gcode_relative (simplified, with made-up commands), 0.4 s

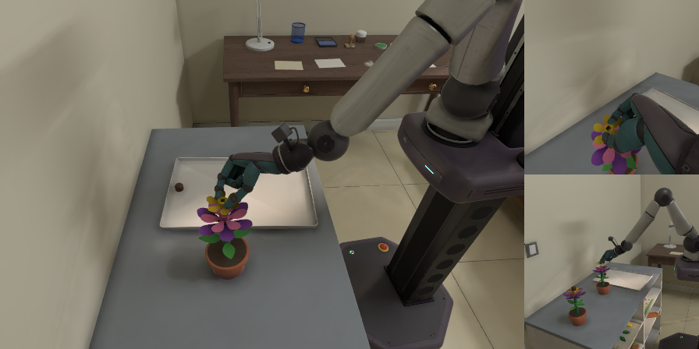R 649 121 1037, 62 39 -68, 53 -85 0, 7, tips 15 31 124, 15 62 126, 7 44 68, -10 41 60, -22 41 54. Base. Camera 672 592 1533, -15 -72 -68, -98 19 2

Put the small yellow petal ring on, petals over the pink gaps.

G91 G1 X-0.1 Y-2.5 Z0.1 A0.0 B0.0 C0.0 S0.0
